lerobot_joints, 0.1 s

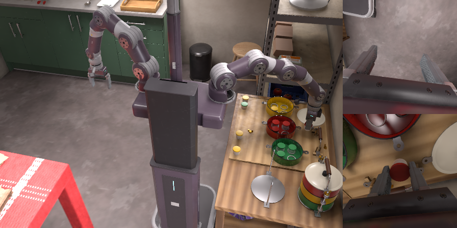R joints 65 69 32 36 0 42 32, 276 -653 98, 1 -2 -100, 99 -12 1, 41. L joints 72 26 25 105 0 24 -72, 173 527 267, 0 0 -100, 0 100 0, 94. Torso joints 884. Base. Camera -1183 -337 1396, 71 23 -67, 27 -96 -5
{"right_j1.pos": 65.0, "right_j2.pos": 69.3, "right_j3.pos": 32.1, "right_j4.pos": 35.9, "right_j5.pos": -0.1, "right_j6.pos": 41.5, "right_j7.pos": 32.1, "right_grip.pos": 43, "left_j1.pos": 71.6, "left_j2.pos": 26.2, "left_j3.pos": 24.6, "left_j4.pos": 105.0, "left_j5.pos": -0.1, "left_j6.pos": 24.2, "left_j7.pos": -71.5, "left_grip.pos": 100, "t1.pos": 883.8, "forward.pos": 0.0, "left.pos": 0.0, "turn_left.pos": 0.0}

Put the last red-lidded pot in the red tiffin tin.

{"right_j1.pos": 64.0, "right_j2.pos": 56.7, "right_j3.pos": 40.7, "right_j4.pos": 45.6, "right_j5.pos": -0.3, "right_j6.pos": 36.5, "right_j7.pos": 45.0, "right_grip.pos": 39, "left_j1.pos": 71.6, "left_j2.pos": 26.2, "left_j3.pos": 24.6, "left_j4.pos": 105.0, "left_j5.pos": -0.1, "left_j6.pos": 24.3, "left_j7.pos": -71.5, "left_grip.pos": 100, "t1.pos": 883.6, "forward.pos": 0.0, "left.pos": 0.0, "turn_left.pos": 0.0}
